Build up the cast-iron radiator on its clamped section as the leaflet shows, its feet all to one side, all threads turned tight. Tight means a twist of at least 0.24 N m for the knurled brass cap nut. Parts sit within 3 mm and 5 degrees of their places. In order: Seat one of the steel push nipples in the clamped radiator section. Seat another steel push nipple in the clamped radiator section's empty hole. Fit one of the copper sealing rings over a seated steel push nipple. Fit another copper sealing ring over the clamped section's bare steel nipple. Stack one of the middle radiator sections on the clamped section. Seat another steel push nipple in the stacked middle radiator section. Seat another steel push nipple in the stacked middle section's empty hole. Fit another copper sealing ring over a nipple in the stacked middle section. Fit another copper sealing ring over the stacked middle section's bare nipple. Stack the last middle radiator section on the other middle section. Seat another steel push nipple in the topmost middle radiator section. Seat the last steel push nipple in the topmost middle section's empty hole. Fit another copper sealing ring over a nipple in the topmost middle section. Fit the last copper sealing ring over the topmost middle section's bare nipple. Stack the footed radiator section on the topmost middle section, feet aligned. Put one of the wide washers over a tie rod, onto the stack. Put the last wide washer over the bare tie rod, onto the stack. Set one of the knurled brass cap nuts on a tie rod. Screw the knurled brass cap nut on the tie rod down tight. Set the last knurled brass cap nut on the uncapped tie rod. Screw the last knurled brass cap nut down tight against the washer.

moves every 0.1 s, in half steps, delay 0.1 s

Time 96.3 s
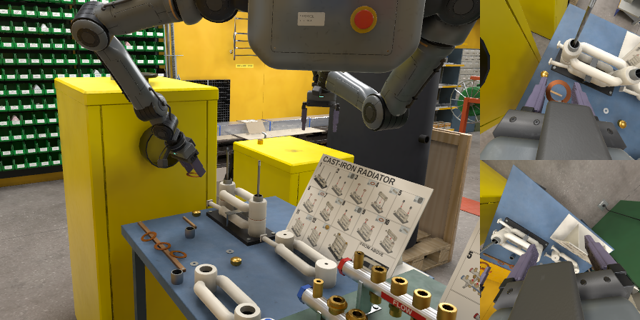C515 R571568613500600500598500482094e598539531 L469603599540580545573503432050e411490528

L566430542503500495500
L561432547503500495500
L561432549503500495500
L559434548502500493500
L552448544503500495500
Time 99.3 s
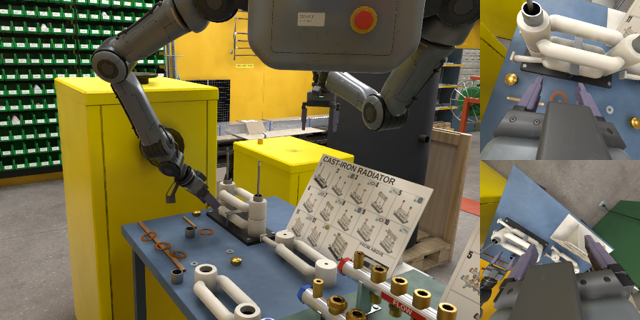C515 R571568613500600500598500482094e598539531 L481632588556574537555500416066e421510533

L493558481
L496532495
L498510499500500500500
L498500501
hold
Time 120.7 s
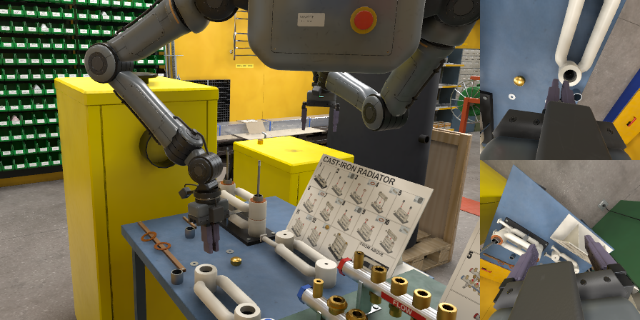C515 R571568613500600500598500482094e598539531 L487628498506600494420501440008e420514526

L504532462508510506500
L501522487
hold
hold
L502500499
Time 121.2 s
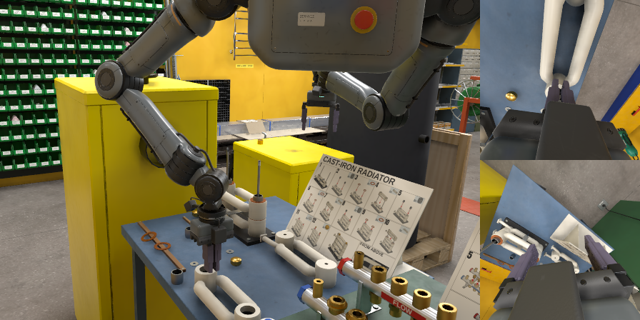C515 R571568613500600500598500482094e598539531 L488634488500600500415500447008e426523523

hold
L500500500
hold
hold
hold
L512508482
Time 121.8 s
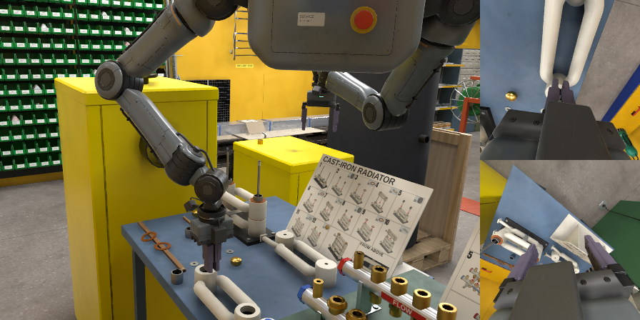C515 R571568613500600500598500482094e598539531 L488634488501600500415500447008e426523523

L525516462501500502500
L532520450
L530522450
L524524460
L520526467
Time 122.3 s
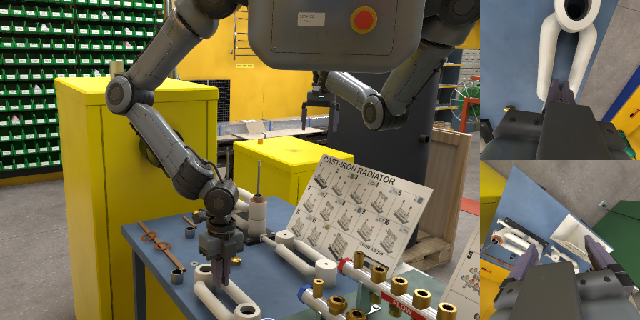C515 R571568613500600500598500482094e598539531 L495639477500600500415500447008e433532519

L512528482
L503528495
L500526500
L499522498500502500515
hold
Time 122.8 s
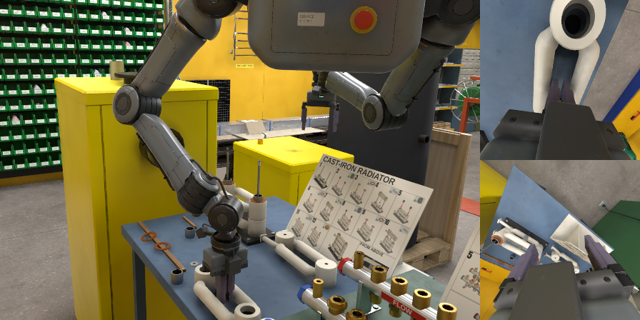C515 R571568613500600500598500482094e598539531 L497646474500600500415500447008e439538516

hold
hold
hold
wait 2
L498470501
L499438502
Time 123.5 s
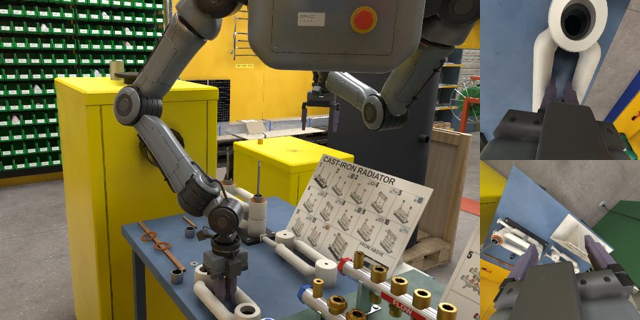C515 R571568613500600500598500482094e598539531 L497647474500600500415500448018e439538515

L499414504
L497410513e468468511
L492418540e456454514
L487430564
L482440586
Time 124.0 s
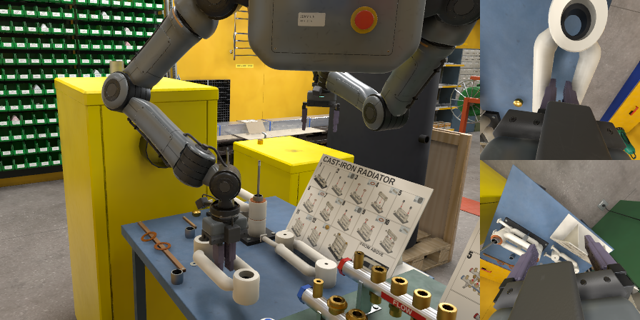C515 R571568613500600500598500482094e598539531 L495627480500600500414500448018e431530519

L482444592
L482448592
L483448596
L483448596
L485446595
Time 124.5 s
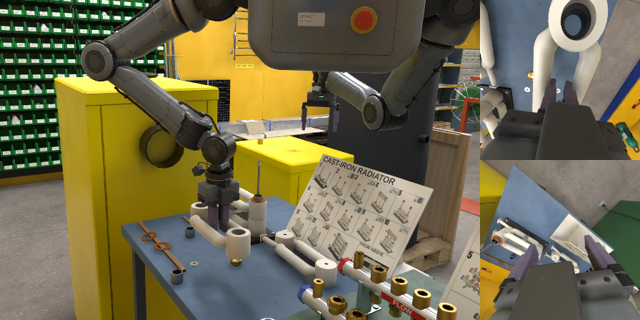C515 R571568613500600500598500482094e598539531 L490614505500600500415500448018e418510525

L489446594
L494448597
L496448599
L500446598
L506446596e516482550
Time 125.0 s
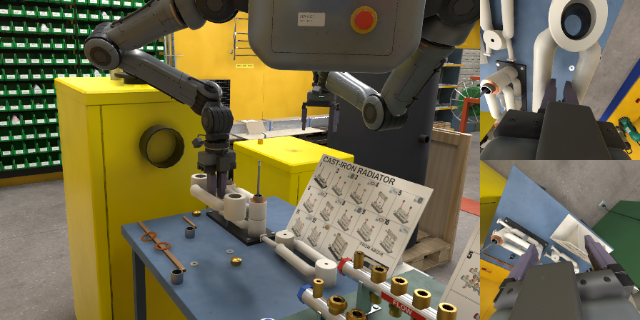C515 R571568613500600500598500482094e598539531 L488601531500600499415500448018e417502532

L512448596e521484554
L519448598e525490551
L522448595e527490551
L528446594e531480558
L531446595e537466566
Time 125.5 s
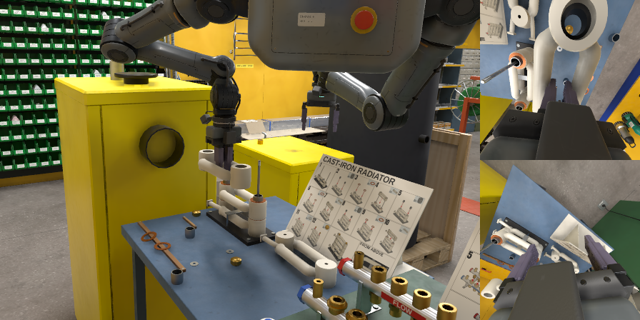C515 R571568613500600500598500482094e598539531 L492588557500600499415499448018e422498545

L533446595e540452570
L534446594e542444567
L534446592e542440561
L533448590e544442554
L529456581e544446546
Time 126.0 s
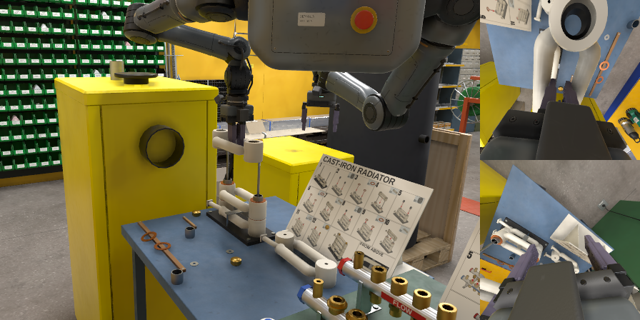C515 R571568613500600500598500482094e598539531 L501576582500600499415500448018e433486563

L523470568e539450537
L515500546e527474524
L507520525e518504512
L502516508
hold
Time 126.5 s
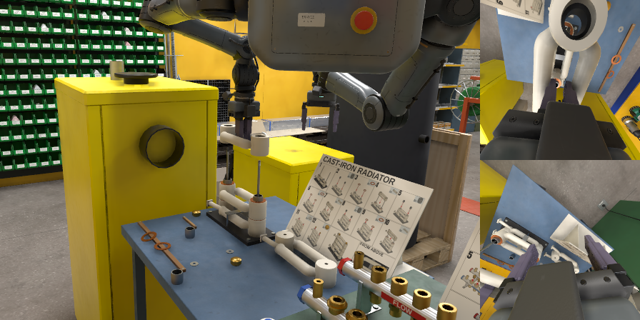C515 R571568613500600500598500482094e598539531 L506577595500600500415499448018e442479572

hold
hold
hold
L501518502
L501548504
L501568502
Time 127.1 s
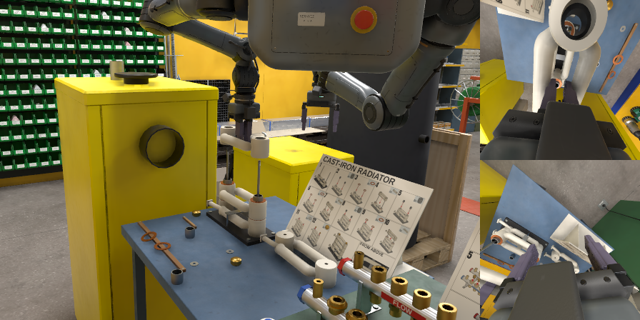C515 R571568613500600500598500482094e598539531 L506579595500600501415500448018e443481572

L501572502
L499574502
L498572501e518530503
L499556502
L499536502
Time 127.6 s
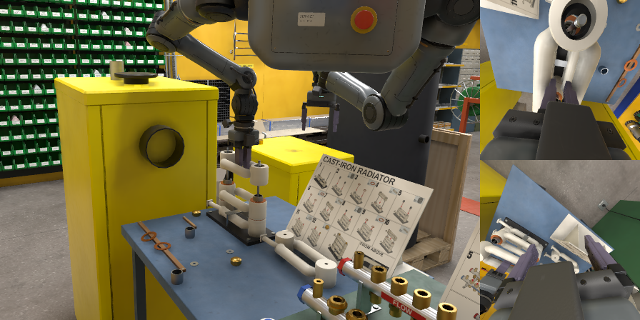C515 R571568613500600500598500482094e598539531 L506602595500600500415500448018e448492573

L499514502
hold
hold
hold
hold
hold
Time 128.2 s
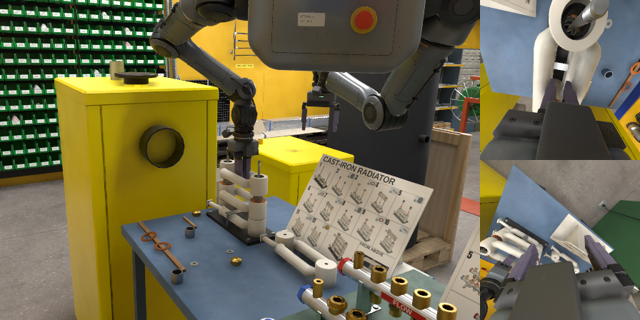C515 R571568613500600500598500482094e598539531 L506608595500600500415500448018e450495573

hold
L501492504
L499496504
L499498504
L499498502
L501498502
L501500502
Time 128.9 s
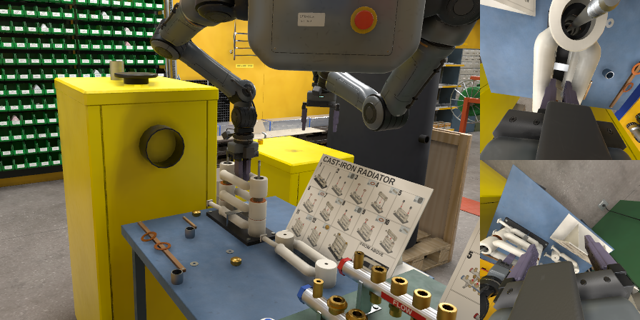C515 R571568613500600500598500482094e598539531 L506610595500600500415500448018e451496573

L499500502
L499500502
L501500502
L501500502
L501500502
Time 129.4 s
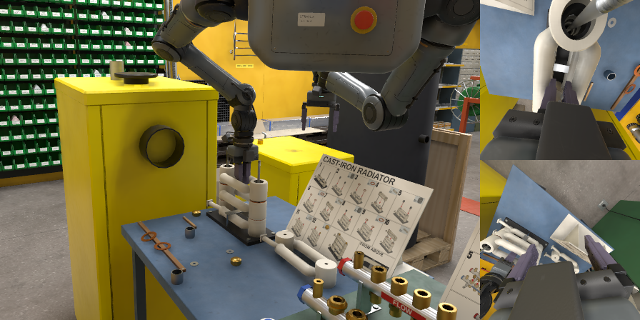C515 R571568613500600500598500482094e598539531 L506613595500600500415500448018e452498573

L499500504
L499498502
L499500502
hold
hold
L499500502499500498491
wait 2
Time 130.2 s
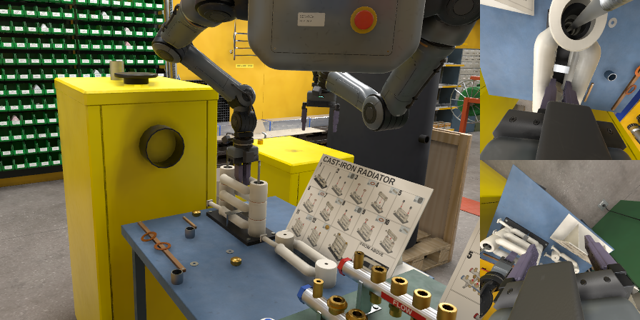C515 R571568613500600500598500482094e598539531 L506614595500600500415500448018e452498573

hold
hold
hold
hold
hold
L500472500
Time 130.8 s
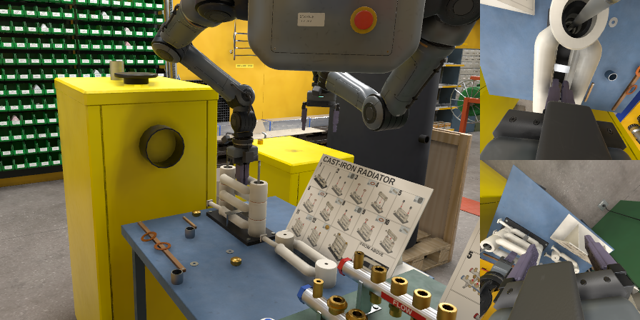C515 R571568613500600500598500482094e598539531 L506614596501600500415500448007e452498573

L498446499500500500540
L486440494498498499540
L472450483493496498540
L452478468490492494540
L436508457487490489531
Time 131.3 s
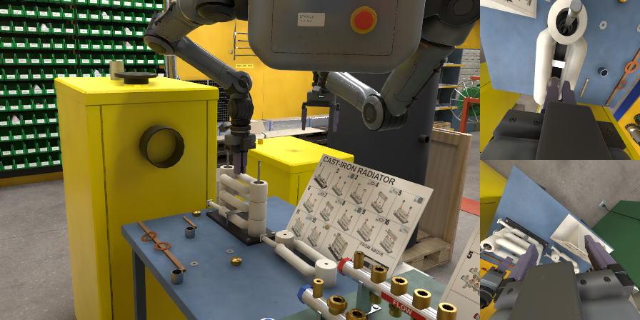C515 R571568613500600500598500482094e598539531 L503602594502600498415500447018e445492571

L426530452482488488500e444498455
L427540454482488488500e455502458
L432552457484488488500
L436562457484488488500
L444568462484488486500
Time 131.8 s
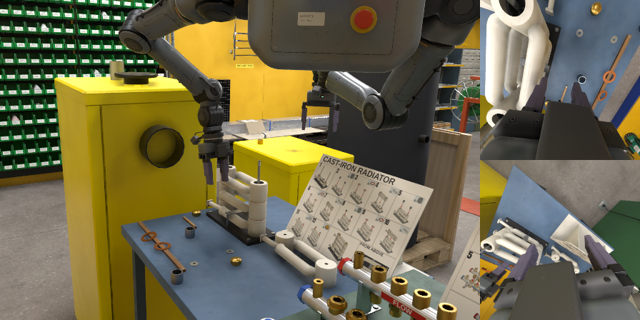C515 R571568613500600500598500482094e598539531 L484610582513598484422500438049e431492559

L447570465486486485500
L447570467486486487500
L450570468486488487500
L467562478491492490500
L482548488
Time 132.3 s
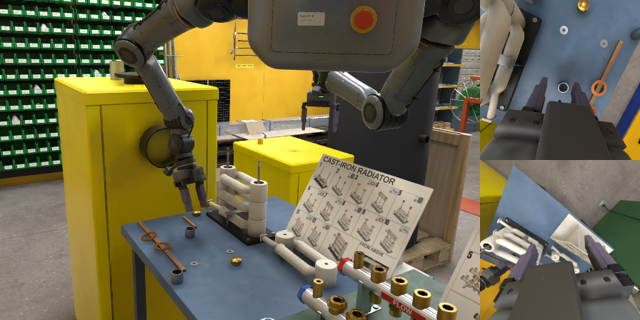C515 R571568613500600500598500482094e598539531 L469630572528592472430500428049e431502554

L493526496
L498508501500500500500
hold
L500500500
hold
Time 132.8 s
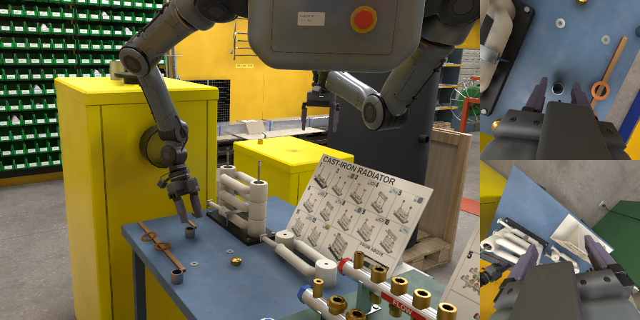C515 R571568613500600500598500482094e598539531 L467637570531591471431500427049e433507554

hold
L498518501
L498536501
L501538498
L500532500
L500526500
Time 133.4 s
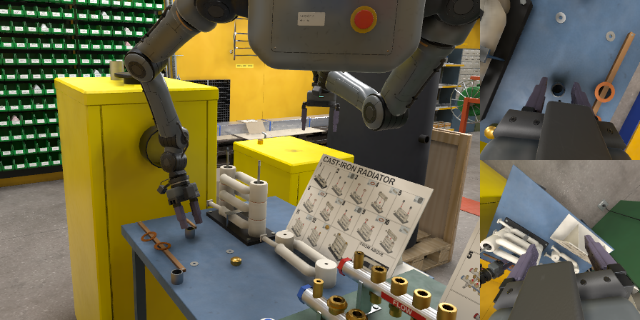C515 R571568613500600500598500482094e598539531 L467643570531591471431500427049e437512555

L500520500
L500512500
hold
hold
L500500500500500500460
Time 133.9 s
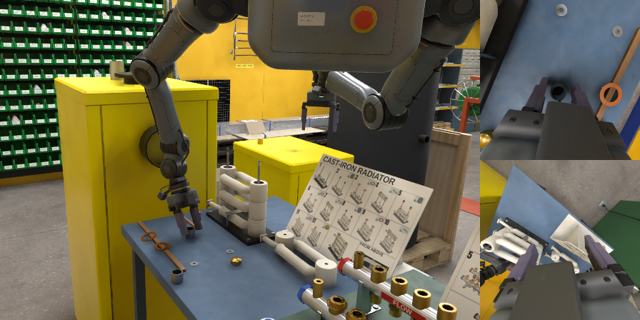C515 R571568613500600500598500482094e598539531 L466647570531591471431500427049e440515555

L500500500500500500460
L500500500500500500460
hold
L500498500500500500465
hold
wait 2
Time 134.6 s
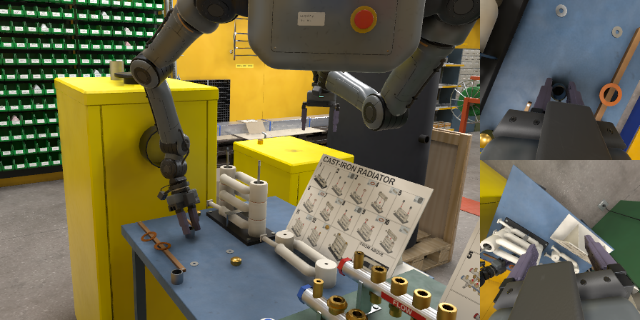C515 R571568613500600500598500482094e598539531 L467647570531591471431500427032e440515555

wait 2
L501472504
L505444509e469452507
L511424524
L522416533
L528414540
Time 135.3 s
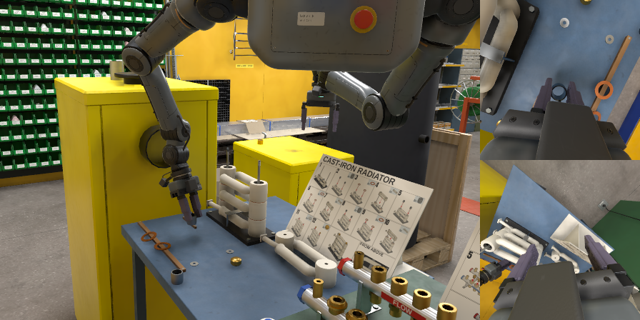C515 R571568613500600500598500482094e598539531 L468634573530591472431500427032e435507556

L528414542
L528414542
L528414542
L529416544
L529418546
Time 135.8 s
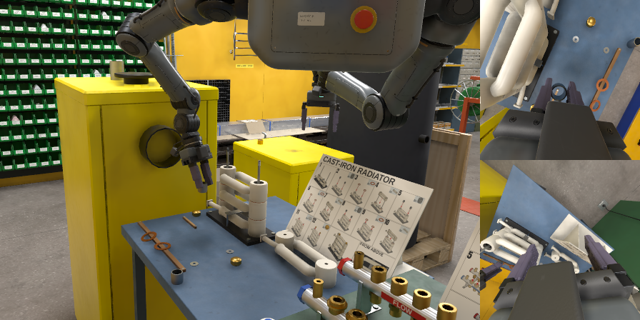C515 R571568613500600500598500482094e598539531 L476610585530591472431500427032e430494558

L532418549
L535420551e516466527
L536424554
L536428556
L539430558
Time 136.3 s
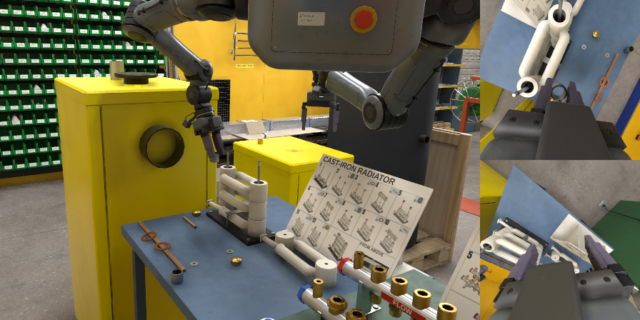C515 R571568613500600500598500482094e598539531 L485588599531591471431500427032e433485563

L537434558
L533448553
L528468542
L518502526500498500500
L510526514
